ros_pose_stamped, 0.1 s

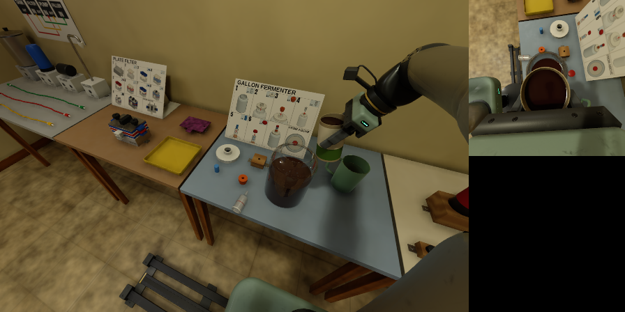R 465 95 323, 2 45 -89, 100 -5 0, 59. Base. Camera 7 181 649, 64 27 -72, 39 -92 0
pose: {position: {x: 0.4653, y: 0.0945, z: 0.3226}, orientation: {x: -0.705, y: -0.669, z: -0.169, w: 0.162}}
gripper: {position: 0.0594}
base: {forward: 0.0000, left: 0.0000, turn_left: 0.000}

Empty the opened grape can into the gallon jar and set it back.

pose: {position: {x: 0.4651, y: 0.0928, z: 0.3228}, orientation: {x: -0.709, y: -0.673, z: -0.153, w: 0.145}}
gripper: {position: 0.0503}
